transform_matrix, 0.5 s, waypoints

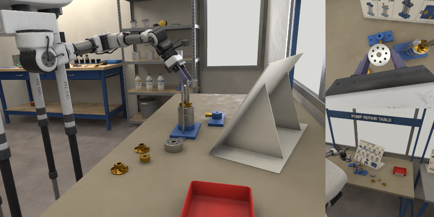R 694 371 161, 54 20 -82, 35 -94 0, 57. Base. Camera 1200 -474 322, -59 76 -26, 80 60 -5
matrix: 0.766 0.351 0.539 0.694 0.289 -0.937 0.199 0.371 0.575 0.004 -0.818 0.161; gripper: 0.057
base: 0.000 0.000 0.000

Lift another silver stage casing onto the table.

matrix: 0.764 0.352 0.540 0.685 0.289 -0.936 0.201 0.389 0.576 0.003 -0.817 0.047; gripper: 0.048
